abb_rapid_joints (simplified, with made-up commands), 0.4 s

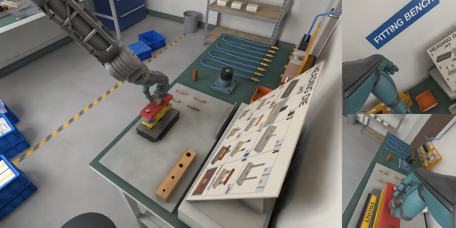R joints 49 98 -108 116 136 -25 -110, 211 -390 161, -1 0 -100, 27 96 0, 24, tips 15 25 124, 24 63 125, 6 66 125, -10 43 56. L joints 92 16 -85 112 57 -98 92, 456 -57 496, 0 0 -100, -100 0 0, 96, tips 15 12 123, 21 -106 124, 4 -106 125, -13 -107 122. Torso joints 623. Camera 571 -803 658, -39 55 -74, 83 56 -3
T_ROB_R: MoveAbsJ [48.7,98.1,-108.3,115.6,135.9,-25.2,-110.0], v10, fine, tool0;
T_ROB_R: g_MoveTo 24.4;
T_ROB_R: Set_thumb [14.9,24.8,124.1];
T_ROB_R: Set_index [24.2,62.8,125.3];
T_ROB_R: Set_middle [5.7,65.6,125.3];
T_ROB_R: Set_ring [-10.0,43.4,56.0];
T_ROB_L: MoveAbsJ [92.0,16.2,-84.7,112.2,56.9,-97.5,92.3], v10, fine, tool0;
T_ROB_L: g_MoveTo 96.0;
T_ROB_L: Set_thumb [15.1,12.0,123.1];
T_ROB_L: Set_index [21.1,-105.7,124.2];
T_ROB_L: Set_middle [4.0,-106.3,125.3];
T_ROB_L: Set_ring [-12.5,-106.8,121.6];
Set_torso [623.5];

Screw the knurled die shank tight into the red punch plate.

T_ROB_R: MoveAbsJ [70.5,106.3,-135.4,123.9,162.1,1.6,-114.7], v300, fine, tool0;
T_ROB_R: g_MoveTo 9.6;
T_ROB_R: Set_thumb [18.1,58.6,111.1];
T_ROB_R: Set_index [21.2,45.5,119.1];
T_ROB_R: Set_middle [5.2,46.8,117.2];
T_ROB_R: Set_ring [-10.0,43.5,56.0];
T_ROB_L: MoveAbsJ [92.0,16.1,-84.7,112.2,56.9,-97.5,92.3], v10, fine, tool0;
